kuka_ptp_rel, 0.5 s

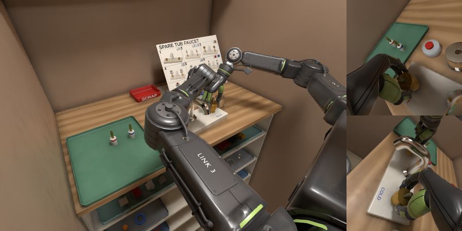R joints 94 57 -87 81 121 -75 -55, 513 -270 64, -1 -1 -100, 22 97 -1, 36, tips 14 21 124, 24 71 125, 6 72 125, -10 43 56, -22 42 51. L joints 99 -8 -93 64 68 -110 120, 536 -41 68, 0 1 -100, -59 -81 0, 36, tips 14 -21 124, 24 -73 125, 6 -71 125, -10 -43 56, -22 -42 51. Torso joints 308. Base. Camera 111 354 505, 60 -56 -57, -69 -72 -1

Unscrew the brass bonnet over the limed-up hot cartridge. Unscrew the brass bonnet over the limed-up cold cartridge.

R: PTP_REL {A1 6.30, A2 7.60, A3 -6.82, A4 22.42, A5 -33.24, A6 14.44, A7 67.59}
R: GRIP(56.2)
R: SET_thumb({thumb_x 0.3, thumb_y -14.2, thumb_z 0.7})
R: SET_index({index_x -0.5, index_y 12.7, index_z 0.6})
R: SET_middle({middle_x 0.1, middle_y 11.6, middle_z 0.7})
R: SET_ring({ring_x 0.2, ring_y -1.6, ring_z 4.9})
R: SET_little({little_x 0.7, little_y -2.2, little_z 4.7})
L: PTP_REL {A1 1.13, A2 16.30, A3 0.02, A4 22.60, A5 -4.98, A6 25.03, A7 -33.78}
L: GRIP(55.3)
L: SET_thumb({thumb_x -0.6, thumb_y 14.5, thumb_z 1.1})
L: SET_index({index_x 0.3, index_y -11.8, index_z 0.6})
L: SET_middle({middle_x -0.2, middle_y -12.3, middle_z 0.6})
L: SET_ring({ring_x 0.1, ring_y 2.2, ring_z 6.3})
L: SET_little({little_x -0.1, little_y 1.1, little_z 4.1})
